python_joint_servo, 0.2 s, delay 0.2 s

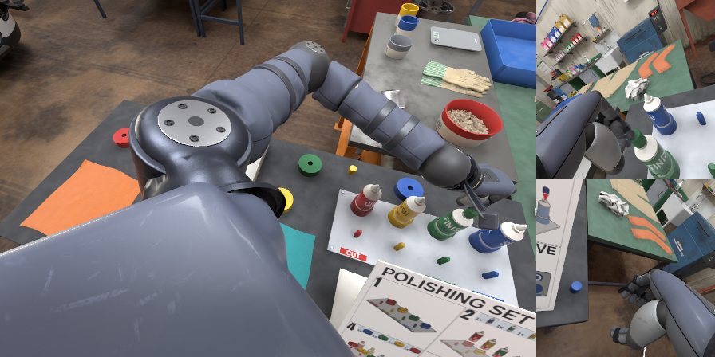R joints 13 74 -24 102 68 -47 8, 508 -423 973, 0 0 -100, 98 22 0, 46, tips 15 16 124, 21 77 125, 4 77 125, -12 78 122, -27 80 109. L joints 73 40 -93 105 19 -48 79, 607 68 1012, 30 -19 -94, -90 27 -34, 0, tips 21 -44 80, 18 -45 124, 6 -43 74, -10 -40 66, -22 -39 60. Torso joints 800. Base. Head 65 58. Camera 79 62 1497, 22 48 -85, 91 -42 0
right.servo_j([0.230, 1.286, -0.414, 1.783, 1.183, -0.823, 0.134])
right.gripper.move(0.046)
right.move_thumb(0.015, 0.016, 0.124)
right.move_index(0.021, 0.077, 0.125)
right.move_middle(0.004, 0.077, 0.125)
right.move_ring(-0.012, 0.078, 0.122)
right.move_little(-0.027, 0.080, 0.109)
left.servo_j([1.268, 0.690, -1.632, 1.830, 0.324, -0.830, 1.372])
left.gripper.move(0.000)
left.move_thumb(0.021, -0.044, 0.080)
left.move_index(0.018, -0.045, 0.124)
left.move_middle(0.006, -0.043, 0.074)
left.move_ring(-0.010, -0.040, 0.066)
left.move_little(-0.022, -0.039, 0.060)
torso.move(0.800)
base.move(0.000, 0.000, 0.000)
head.move(1.135, 1.013)

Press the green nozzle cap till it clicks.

right.servo_j([0.227, 1.289, -0.413, 1.786, 1.183, -0.820, 0.136])
right.move_index(0.021, 0.078, 0.125)
left.servo_j([1.292, 0.697, -1.628, 1.855, 0.363, -0.853, 1.355])
left.move_thumb(0.021, -0.044, 0.081)
left.move_index(0.018, -0.047, 0.124)
